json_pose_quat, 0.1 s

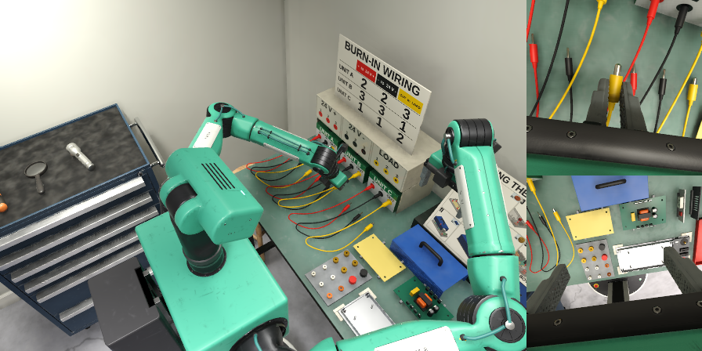R 644 -95 1216, 0 0 -100, 0 -100 0, 110. L 626 269 913, 40 4 -92, 11 -99 0, 14. Base. Camera 1 -417 2004, 29 60 -75, 86 -50 -7
{"right": {"position": [0.644, -0.095, 1.216], "rotation": [0.001, 1.000, 0.000, -0.001], "gripper": 0.110}, "left": {"position": [0.626, 0.269, 0.913], "rotation": [0.011, -0.977, -0.056, -0.205], "gripper": 0.014}, "base": [0.000, 0.000, 0.000]}

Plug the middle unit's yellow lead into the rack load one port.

{"right": {"rotation": [0.001, 1.000, 0.000, 0.000]}, "left": {"position": [0.661, 0.256, 0.948], "rotation": [0.004, -0.978, -0.026, -0.205], "gripper": 0.008}}
